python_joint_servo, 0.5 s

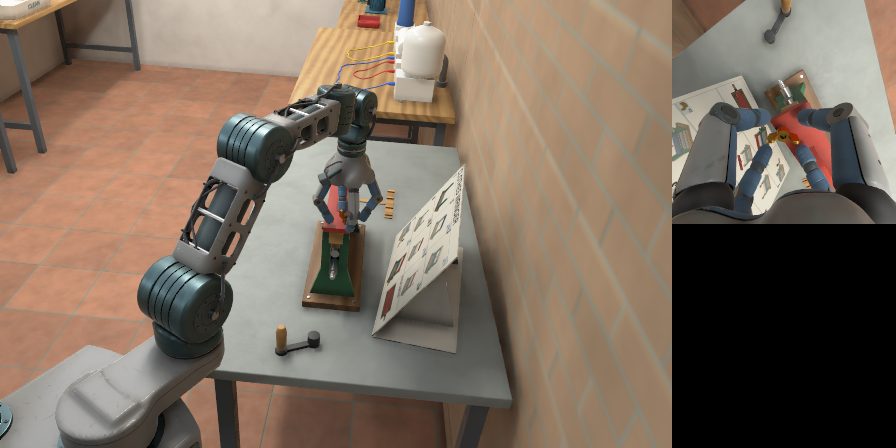R joints 0 -1 33 67 -1 80 -45, 688 7 1009, 1 0 -100, 68 73 1, 56, tips 0 -38 157, 37 0 157, 0 37 157, -37 0 157. Torso joints 569. Base. Camera -206 -577 1693, 69 47 -55, 59 -80 5
arm.servo_j([0.009, -0.020, 0.569, 1.168, -0.022, 1.399, -0.783])
arm.gripper.move(0.056)
arm.move_thumb(0.000, -0.038, 0.157)
arm.move_index(0.037, 0.000, 0.157)
arm.move_middle(0.000, 0.037, 0.157)
arm.move_ring(-0.037, 0.000, 0.157)
torso.move(0.569)
base.move(0.000, 0.000, 0.000)

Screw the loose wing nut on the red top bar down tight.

arm.servo_j([0.039, 0.039, 0.502, 1.262, -0.355, 1.275, -0.549])
arm.move_index(0.038, 0.000, 0.157)
arm.move_middle(0.000, 0.038, 0.157)
arm.move_ring(-0.038, 0.000, 0.157)
